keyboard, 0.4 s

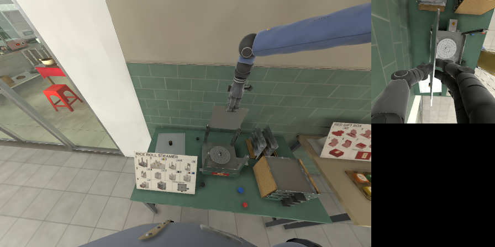R 285 499 624, 0 100 0, -10 0 -99, 0, tips 0 -9 176, 15 10 178, -15 10 178. Base. Camera 977, 0 72 70, 100 0 0

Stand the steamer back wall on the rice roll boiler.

> f9 w1
